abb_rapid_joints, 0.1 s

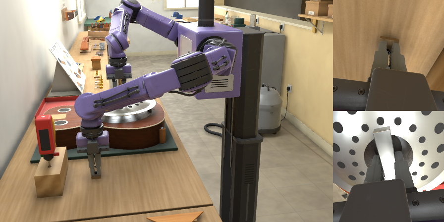R joints 120 18 68 109 -42 -83 16, 395 4 151, 0 0 -100, 100 0 0, 22. L joints 102 63 58 100 69 80 -78, 497 338 11, 0 0 -100, 100 -1 0, 8. Torso joints 785. Base. Camera 439 1378 552, -15 -93 -32, -99 17 -2
T_ROB_R: MoveAbsJ [119.7,17.9,67.9,109.4,-42.1,-83.4,16.0], vmax, fine, tool0;
T_ROB_R: g_MoveTo 21.7;
T_ROB_L: MoveAbsJ [102.0,62.7,57.8,99.7,69.4,79.9,-78.3], vmax, fine, tool0;
T_ROB_L: g_MoveTo 8.1;
Set_torso [784.7];
Set_base [0.0,0.0,0.0];

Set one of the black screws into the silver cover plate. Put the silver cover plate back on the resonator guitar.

T_ROB_R: MoveAbsJ [118.7,18.0,67.8,109.7,-43.5,-83.0,16.4], vmax, fine, tool0;
T_ROB_R: g_MoveTo 0.1;
T_ROB_L: MoveAbsJ [101.9,62.8,57.7,99.7,69.3,79.7,-78.2], vmax, fine, tool0;
T_ROB_L: g_MoveTo 0.1;
Set_torso [785.5];
